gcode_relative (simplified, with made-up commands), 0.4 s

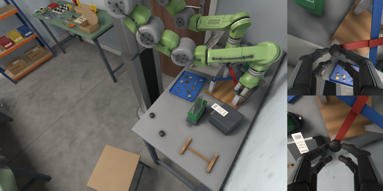R 582 17 134, 0 0 -100, 39 92 0, 27, tips 18 -21 147, 18 22 147, -18 16 145, -18 -16 145. L 420 186 134, 0 0 -100, 43 -90 0, 27, tips 19 22 147, 18 -22 147, -18 -16 146, -18 15 145. Base. Camera 601 -597 817, -51 36 -78, 74 65 -18

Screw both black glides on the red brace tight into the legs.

T1 G91 G1 X-11.7 Y-9.0 Z-0.3 A0.1 B0.1 C-49.8 S11.2
T1 M100 (thumb) -0.2 6.7 -2.4
T1 M100 (index) 0.0 -9.8 -3.4
T1 M100 (middle) 0.0 -9.9 -3.5
T1 M100 (ring) 0.0 9.4 -3.5
T2 G91 G1 X1.0 Y14.3 Z-0.1 A-0.2 B0.2 C-49.0 S12.5
T2 M100 (thumb) 0.1 1.0 0.1
T2 M100 (index) 0.0 -1.2 0.1
T2 M100 (middle) 0.0 -1.2 0.1
T2 M100 (ring) 0.0 1.2 0.4
